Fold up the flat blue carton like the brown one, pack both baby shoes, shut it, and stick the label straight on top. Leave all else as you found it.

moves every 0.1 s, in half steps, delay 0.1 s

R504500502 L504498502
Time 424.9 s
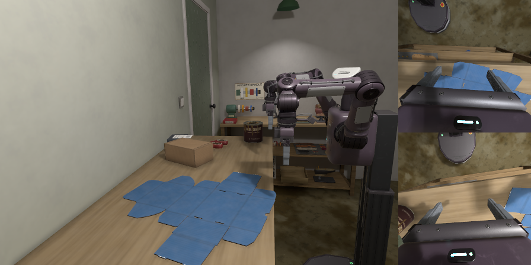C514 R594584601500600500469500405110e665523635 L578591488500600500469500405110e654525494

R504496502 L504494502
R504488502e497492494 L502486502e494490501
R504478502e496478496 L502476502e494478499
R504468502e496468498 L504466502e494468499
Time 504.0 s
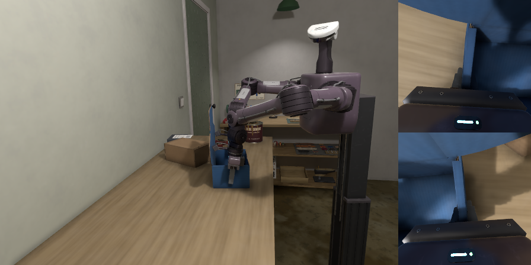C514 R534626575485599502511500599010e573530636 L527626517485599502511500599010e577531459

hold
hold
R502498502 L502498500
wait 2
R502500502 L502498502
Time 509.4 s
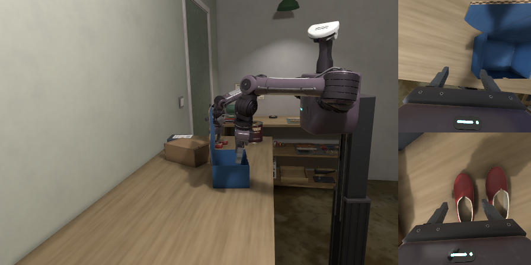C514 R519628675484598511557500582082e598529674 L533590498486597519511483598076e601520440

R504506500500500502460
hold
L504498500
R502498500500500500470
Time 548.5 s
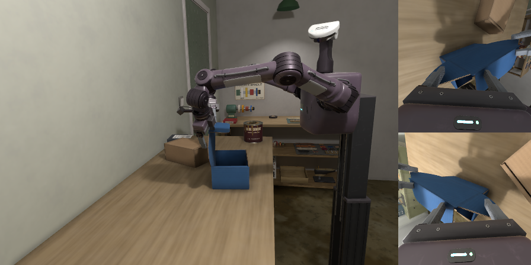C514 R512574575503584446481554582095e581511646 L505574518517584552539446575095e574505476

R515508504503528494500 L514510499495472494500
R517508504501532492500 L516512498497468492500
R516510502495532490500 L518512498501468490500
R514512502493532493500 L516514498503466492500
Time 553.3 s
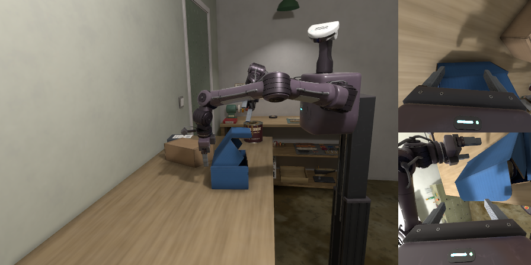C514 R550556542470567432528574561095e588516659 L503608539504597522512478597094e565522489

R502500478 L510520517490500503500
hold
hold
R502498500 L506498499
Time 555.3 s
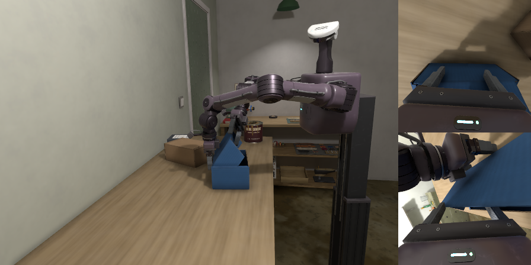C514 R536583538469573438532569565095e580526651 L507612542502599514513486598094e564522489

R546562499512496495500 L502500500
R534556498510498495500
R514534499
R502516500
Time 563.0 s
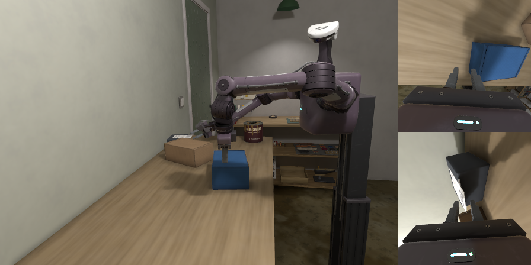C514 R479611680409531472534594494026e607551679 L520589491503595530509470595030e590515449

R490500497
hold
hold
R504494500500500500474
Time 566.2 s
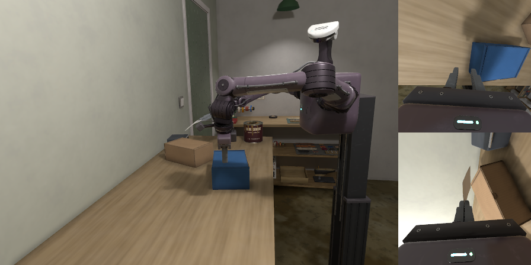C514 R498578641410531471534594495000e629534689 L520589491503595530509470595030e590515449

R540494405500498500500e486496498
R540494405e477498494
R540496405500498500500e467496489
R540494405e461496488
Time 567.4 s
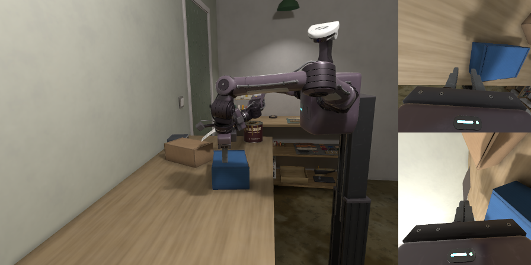C514 R524578575411531468534594496000e599533675 L520589491503595530509470595030e590514450

R542510407
R543510409500498500500
R541508409e440534424
R541508409500498500500e447540417
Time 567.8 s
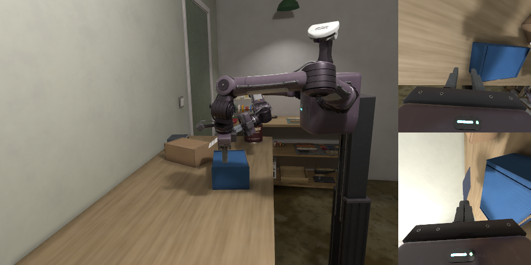C514 R532580554411531467534594496000e584539659 L520589491503595530509470595030e590514450

R539508415
R525504449
hold
hold
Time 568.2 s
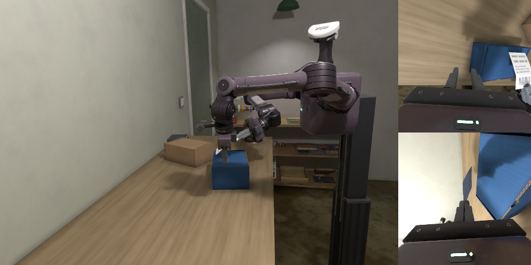C514 R537582541411531467534594497000e578545648 L520589491503595530509470595030e590514450

R503498508
hold
hold
hold
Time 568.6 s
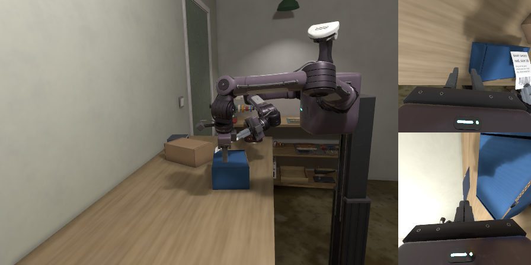C514 R537582542411531466534594496000e578545648 L520589491503595530509470595030e590514450

R502500502
hold
hold
hold
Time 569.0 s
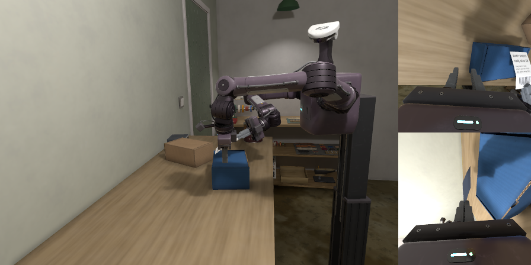C514 R537582542411531466534594497000e578545648 L520589491503595530509470595030e590514450

R506526503 L493506543494500501500
R508552503 L483514582488502501500
R507552505 L490518600484502502500
R507542505 L505516602482500502500e456488557
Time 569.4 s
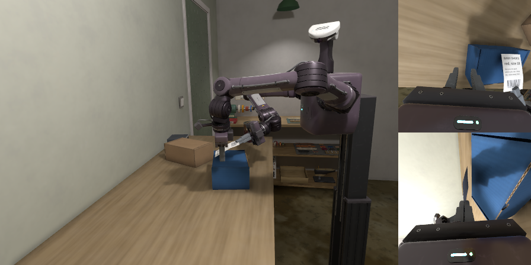C514 R538590542411531466534594496000e575535642 L517592505502597523510477597030e583513457

R510532503 L512512591484500502500e462488556
R514524502 L512508577488500501500e466492554
R514522501 L512508571488500501500
R510522499 L510510571488500503500
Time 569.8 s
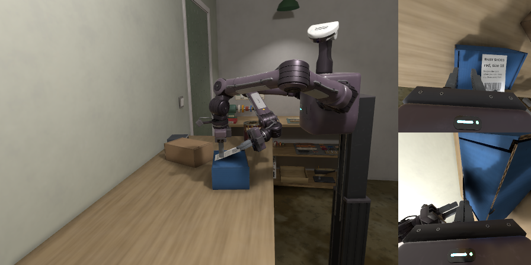C514 R540597542411531466534594496000e573531635 L519594523502599512510488599030e575511469

R508526501 L508520580488500503500e466492576
R510524503 L509528586486500501500e468488592
R508516503 L508532574488500501500
L508536555492500501500
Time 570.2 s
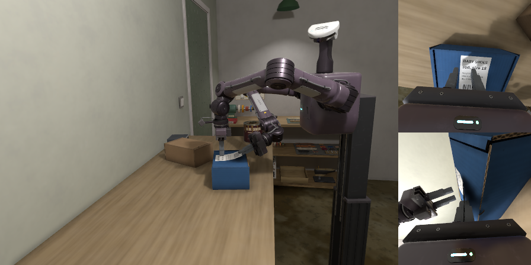C514 R541602542411531466534594496000e572529629 L520601540500600502510498599030e569510486

L507536529496500500500
R504498500500500500514 L505532508
L504518498
hold
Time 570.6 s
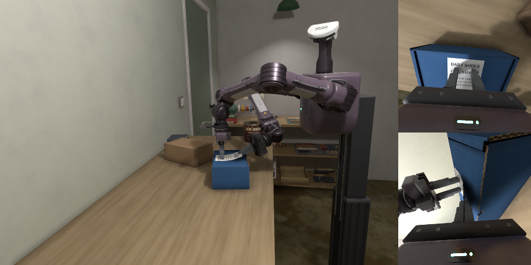C514 R541602543411531466534594496000e572529629 L521606545500600500510500600029e567513490

L504510496
hold
hold
R504498500
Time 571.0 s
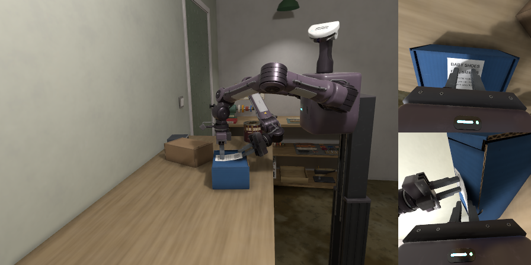C514 R542602542411531466534594496014e572529629 L521606545499600500510500600029e567513490

R514498499
R526496497
R534494496
R534492500500500500526 L504508496
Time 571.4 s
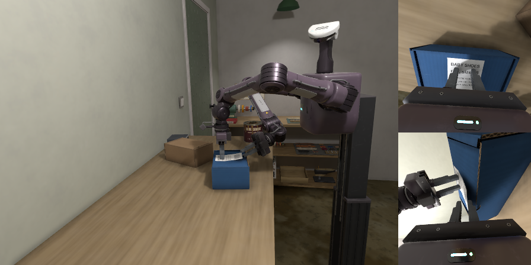C514 R545601542411531466534594496014e572529628 L521606545499600500510500600029e567513490

R519492524499500494500 L508496495
R498492553499500488500 L515486494
R489492568499500486500 L538484498
R491490569499500486500 L560494498
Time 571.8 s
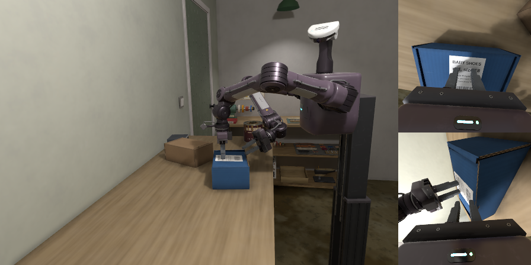C514 R547600549413536466540592496028e573528635 L523605544500600500510500600030e567512489

R493490565499500486500 L550510499
R491490565499500486500e565530620 L524520497
R489492566498500484500e576534611 L506516499
R485494566498500484500
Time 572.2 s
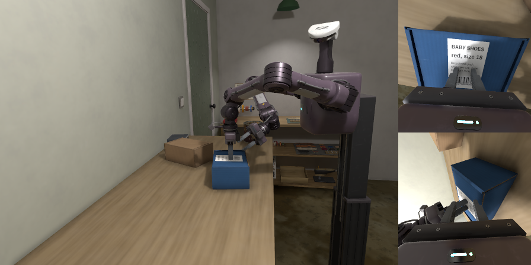C514 R545597566419547465551586495040e589531665 L531606543499600500510500600030e569512484

R485494566498500484500 L504496500
R487494566499500486500 L512484499
R489490566501500486500 L538482496e509486487
R494490559501500486500 L560494494e510490481
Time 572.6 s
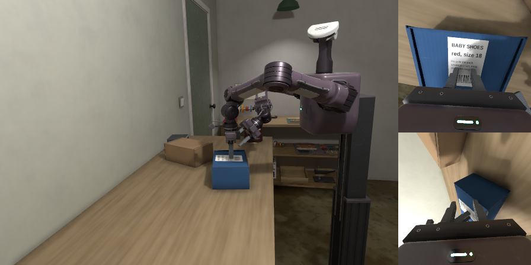C514 R541596581425556465561579494040e606530679 L534605543500600500510500600030e570511482

R500494534 L548510493
R501498508500500498500 L522522496
R498500498 L504518496
L498508498
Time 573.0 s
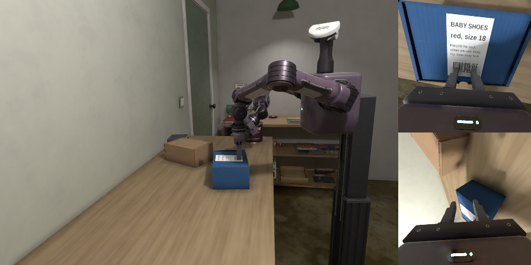C514 R541595586427558464564577494040e611529682 L541607543500600500510500600030e570511479

hold
hold
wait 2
R498498496
hold
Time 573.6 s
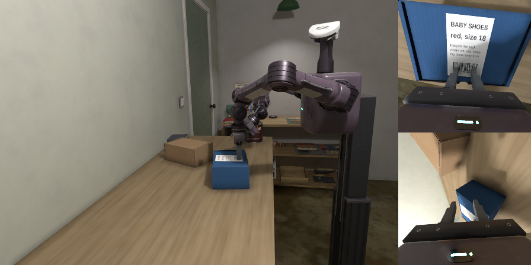C514 R541595585427558464564577494040e610529682 L541607543500600500510500600030e570512480

hold
hold
L495468494500500500530
L492434485502500500500e523458488
L492432461506500501500e536454464
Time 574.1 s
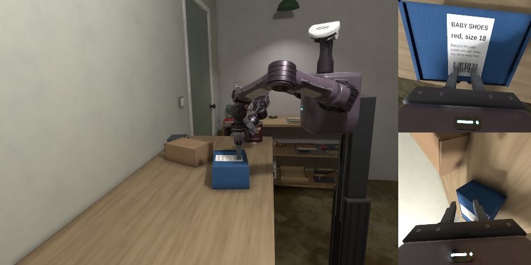C514 R540596585427558464564577494040e610529682 L539602542500600500510500600030e573507478

L493450432510500501500e542476439
L491466416514500499500e544498425
L489474413516500498500e543510429
L485478413514500499500e542512437
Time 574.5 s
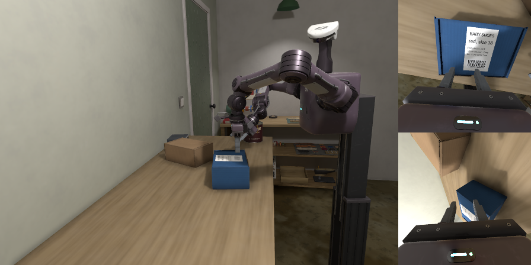C514 R541595585427558464564577494040e610529682 L537593530500600507510493599054e580504466

L483478415514500499500e542512445
L483478419514500499500
L485476419514500499500
L487476417512500499500
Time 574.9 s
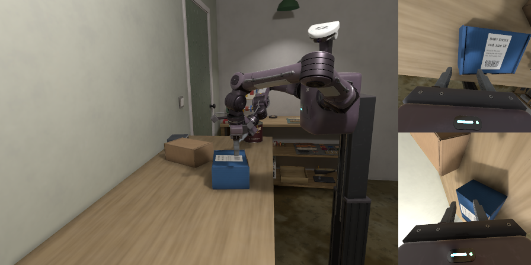C514 R540595585427558464564577494040e610529682 L532587508502598520510480597060e593508450

L488478423512500499500
L493486454
L501496486
hold
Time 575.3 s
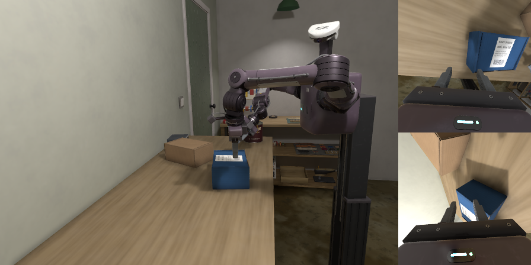C514 R541595585427558464564577494040e610529682 L530584495503596528510472596060e597510446

L503498506
hold
hold
L504498502
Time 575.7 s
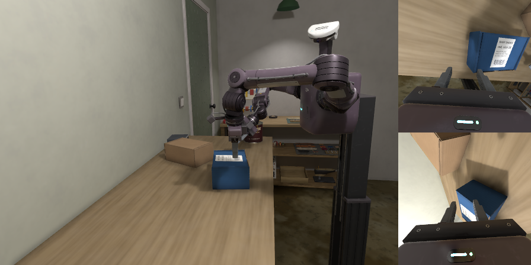C514 R541595585427558464564577494040e610529682 L530584495503596527510473596060e597510446

hold
hold
hold
R498490518499500492530
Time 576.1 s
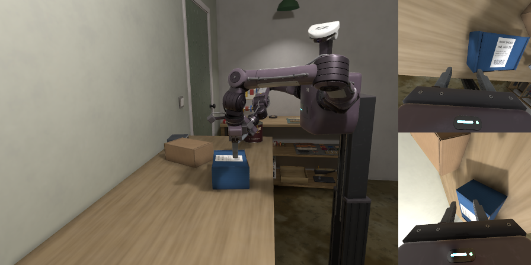C514 R541595585427558464564577494040e610529682 L530584495503596527510473596060e597510446

R496480535498500484500
R496476541498500482500
R498476540498500482500
R498476542498500482500
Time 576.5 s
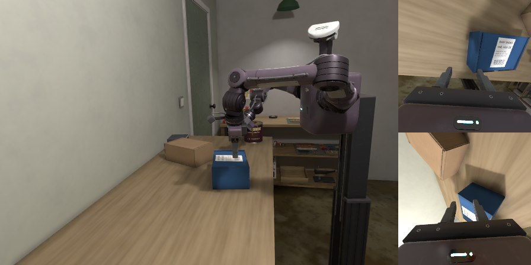C514 R539591592434565464572569493041e616527684 L530584495503596527510473596060e597510446

R496478539500500484500
R498488522501500490500
hold
hold
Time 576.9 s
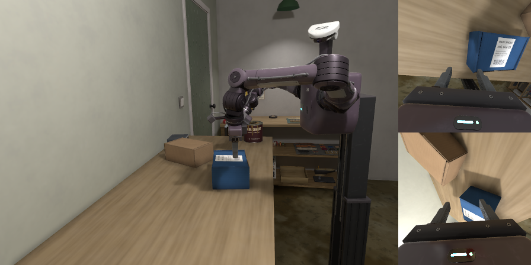C514 R539588598440571463578562493070e621526686 L530584496503596527510473596060e597510446

R504498500
hold
hold
hold
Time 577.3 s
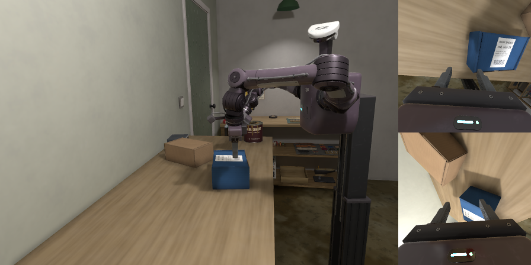C514 R539588598440571463578562493070e621526686 L530584495503596527510473596060e597510446

hold
hold
hold
hold
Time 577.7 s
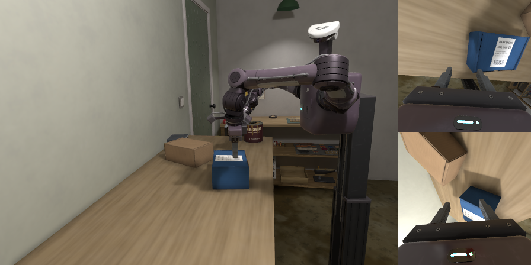C514 R539588598440571463578562493070e621526686 L530584495503596527510473596060e597510446

hold
hold
hold
hold
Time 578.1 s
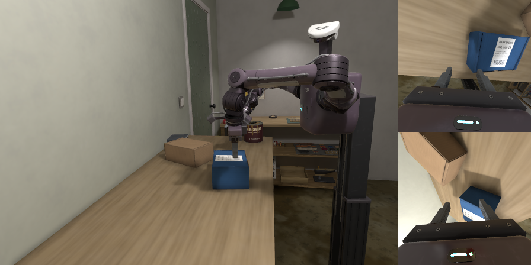C514 R539588598440571463578562493070e621526686 L530584495503596527510473596060e597510446

done
